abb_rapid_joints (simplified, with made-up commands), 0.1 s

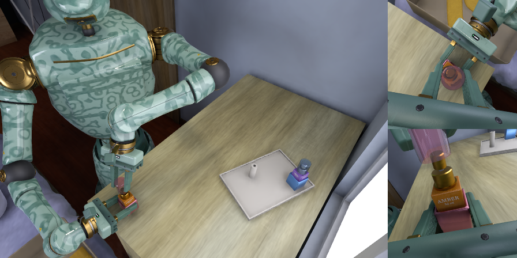R joints 48 23 -38 70 -97 102 -121, 496 -54 799, -31 93 -20, 95 32 0, 46. L joints 111 14 -99 106 -125 75 29, 496 -58 900, 29 -30 -91, -73 -68 -1, 33. Torso joints 221. Base. Camera 951 -37 1542, -63 30 -71, 43 90 0
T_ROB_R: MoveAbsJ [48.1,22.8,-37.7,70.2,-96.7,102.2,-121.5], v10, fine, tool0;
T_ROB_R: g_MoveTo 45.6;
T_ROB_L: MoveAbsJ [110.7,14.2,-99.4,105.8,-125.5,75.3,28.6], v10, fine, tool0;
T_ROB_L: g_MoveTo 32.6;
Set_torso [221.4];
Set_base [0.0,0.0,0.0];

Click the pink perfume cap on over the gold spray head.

T_ROB_R: MoveAbsJ [48.0,22.8,-37.7,70.4,-96.8,102.1,-121.2], v20, fine, tool0;
T_ROB_R: g_MoveTo 37.6;
T_ROB_L: MoveAbsJ [109.0,13.8,-100.5,105.4,-127.2,74.2,29.4], v150, fine, tool0;
T_ROB_L: g_MoveTo 22.6;
Set_base [0.1,-0.2,0.0];
